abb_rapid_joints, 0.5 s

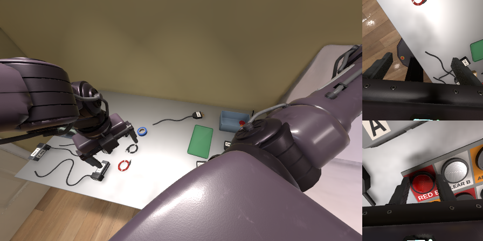R joints 30 114 -117 111 -4 -2 153, 37 -538 805, 1 -3 -100, -96 -29 0, 48. L joints 154 -3 -130 112 -26 45 -152, 374 -37 1121, 0 0 -100, 0 -100 0, 110. Torso joints 788. Base. Camera 108 -57 1494, 45 -44 -78, -69 -72 0
T_ROB_R: MoveAbsJ [30.1,113.7,-117.1,110.7,-3.8,-1.8,152.7], vmax, fine, tool0;
T_ROB_R: g_MoveTo 48.1;
T_ROB_L: MoveAbsJ [153.5,-2.9,-129.8,112.3,-26.3,44.9,-151.6], vmax, fine, tool0;
T_ROB_L: g_MoveTo 110.0;
Set_torso [788.2];
Set_base [0.0,0.0,0.0];

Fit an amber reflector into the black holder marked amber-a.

T_ROB_R: MoveAbsJ [29.4,117.6,-114.0,113.0,-6.6,-0.5,152.1], vmax, fine, tool0;
T_ROB_R: g_MoveTo 46.7;
Set_base [-0.1,-0.1,0.0];
